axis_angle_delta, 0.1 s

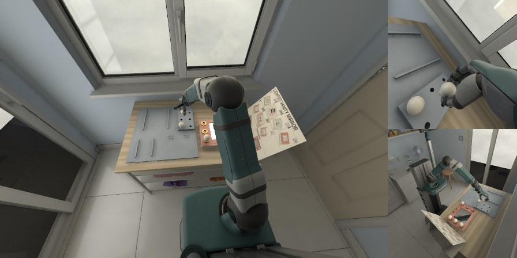R 674 180 890, 0 0 -100, 97 26 0, 33, tips 15 22 124, 24 70 125, 6 69 125. Base. Head -5 52. Camera 15 167 1528, 61 -6 -79, -9 -100 0

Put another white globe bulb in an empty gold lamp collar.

position: -3.8 -4.5 0.2; rotation: 0.01 0.16 -0.99 3.0; gripper: 1.8; thumb: 0.1 1.6 -0.3; index: -0.1 -0.7 -0.2; middle: 0.0 -0.6 -0.2
base: 0.0 0.0 0.0
